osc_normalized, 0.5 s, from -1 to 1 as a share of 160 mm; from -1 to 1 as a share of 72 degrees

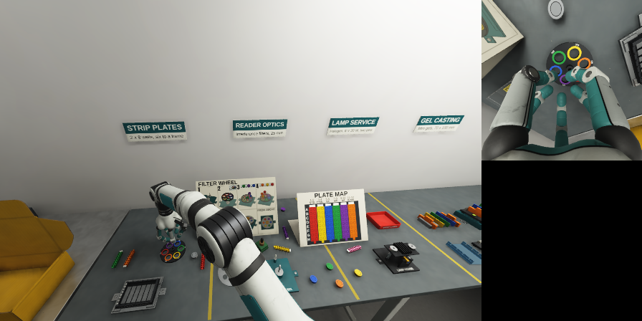R 596 440 937, 0 0 -100, -2 100 0, 32, tips 0 -24 147, 23 -7 147, 14 19 147, -14 19 147, -23 -7 147. Base. Head -6 27. Camera 34 181 1601, 89 -9 -45, -10 -100 0

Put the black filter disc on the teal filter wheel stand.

[-0.082, 0.056, -0.210, 0.000, 0.000, 0.000, 0.59, 0.000, 0.000, 0.000, 0.000, 0.000, 0.000, 0.000, 0.000, 0.000, 0.000, 0.000, 0.000, 0.000, 0.000, 0.000, 0.000, 0.000, 0.000, 0.000, 0.000]
